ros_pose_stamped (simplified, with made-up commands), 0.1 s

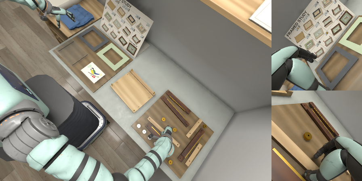R 399 -597 33, 0 0 -100, 100 -1 0, 19, tips 13 17 104, 13 61 105, 6 36 62. L 447 284 245, 0 -1 -100, -99 17 0, 81, tips 13 10 103, 18 -89 104, 3 -89 105. Base. Camera 200 -437 871, 32 17 -93, 66 -75 8
right_pose: {position: {x: 0.3985, y: -0.5973, z: 0.0328}, orientation: {x: -0.710, y: -0.704, z: -0.001, w: 0.001}}
right_gripper: {position: 0.0187}
right_thumb: {thumb_x: 0.0127, thumb_y: 0.0173, thumb_z: 0.1042}
right_index: {index_x: 0.0130, index_y: 0.0610, index_z: 0.1053}
right_middle: {middle_x: 0.0055, middle_y: 0.0361, middle_z: 0.0619}
left_pose: {position: {x: 0.4472, y: 0.2835, z: 0.2449}, orientation: {x: 0.645, y: -0.764, z: 0.003, w: 0.001}}
left_gripper: {position: 0.0806}
left_thumb: {thumb_x: 0.0127, thumb_y: 0.0103, thumb_z: 0.1033}
left_index: {index_x: 0.0178, index_y: -0.0890, index_z: 0.1043}
left_middle: {middle_x: 0.0034, middle_y: -0.0895, middle_z: 0.1053}
base: {forward: 0.0000, left: 0.0000, turn_left: 0.000}

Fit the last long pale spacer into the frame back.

right_pose: {position: {x: 0.3975, y: -0.5974, z: 0.0250}, orientation: {x: -0.710, y: -0.704, z: 0.000, w: 0.000}}
right_gripper: {position: 0.0190}
right_thumb: {thumb_x: 0.0125, thumb_y: 0.0171, thumb_z: 0.1042}
right_index: {index_x: 0.0122, index_y: 0.0618, index_z: 0.1053}
right_middle: {middle_x: 0.0047, middle_y: 0.0365, middle_z: 0.0616}
left_pose: {position: {x: 0.4471, y: 0.2838, z: 0.2448}, orientation: {x: 0.645, y: -0.764, z: 0.003, w: 0.002}}
base: {forward: 0.0002, left: -0.0001, turn_left: 0.000}
